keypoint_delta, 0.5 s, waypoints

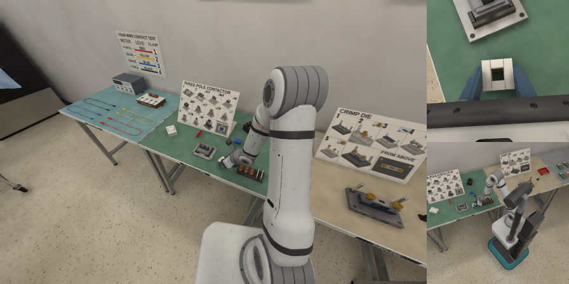R 55 666 489, -44 79 43, 70 0 71, 43. Base. Head 9 46. Camera 687, 0 72 69, 100 0 0

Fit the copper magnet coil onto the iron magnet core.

R480449522494491504474488498 B500500501
